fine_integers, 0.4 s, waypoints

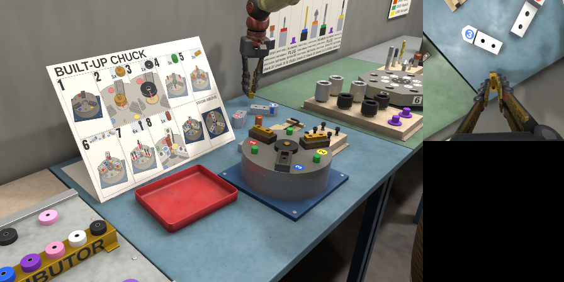R 888 5 62, 8 1 -100, 33 94 3, 16. Camera -93 780 507, 75 -47 -47, -53 -85 1
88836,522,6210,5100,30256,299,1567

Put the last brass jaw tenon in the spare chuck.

77837,6797,12504,6574,29758,524,881
